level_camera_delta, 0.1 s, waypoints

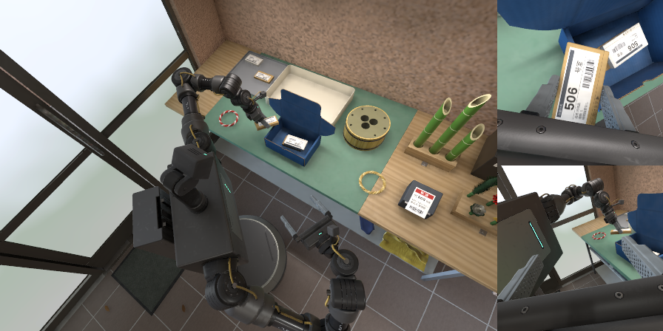R 20 852 260, -55 7 83, 84 4 54, 110. L -98 1085 799, 45 89 -4, 28 -18 -94, 57. Base. Camera 1217, -15 88 45, 99 17 0

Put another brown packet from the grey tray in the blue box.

R501500500 L531499477503518497496 B500500500
